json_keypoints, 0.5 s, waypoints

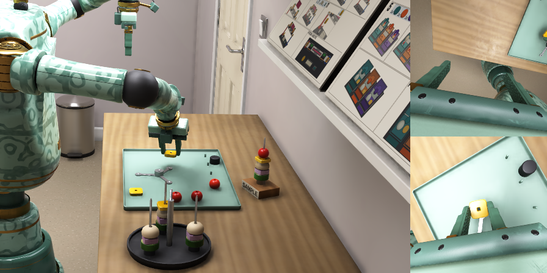R 475 44 59, 13 44 -89, 96 -27 1, 35. L 348 342 302, 0 0 -100, 0 -100 0, 110. Base. Camera 312 -1795 771, 13 93 -34, 99 -12 5
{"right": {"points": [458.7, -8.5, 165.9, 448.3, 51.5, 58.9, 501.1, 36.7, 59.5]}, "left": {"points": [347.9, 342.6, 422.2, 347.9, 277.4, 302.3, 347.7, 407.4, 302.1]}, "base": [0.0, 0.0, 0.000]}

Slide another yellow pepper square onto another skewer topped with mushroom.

{"right": {"points": [474.2, -200.8, 215.7, 458.5, -143.9, 108.9, 503.2, -149.1, 109.0]}, "left": {"points": [347.9, 342.1, 422.3, 347.9, 277.1, 302.3, 347.7, 407.1, 302.3]}}
